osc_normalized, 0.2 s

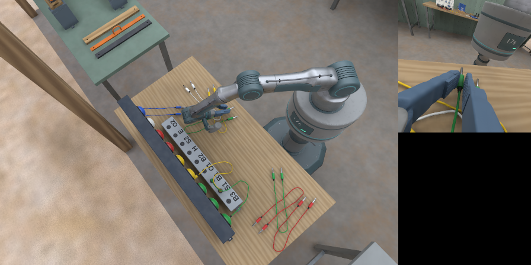R 411 -324 44, -84 26 -48, 29 96 0, 11. Base. Camera 836 157 1382, -15 -33 -93, -78 61 -9

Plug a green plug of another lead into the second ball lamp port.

[0.061, -0.003, 0.283, -0.073, -0.087, -0.013, 1.00, 0.000, 0.000, 0.000]
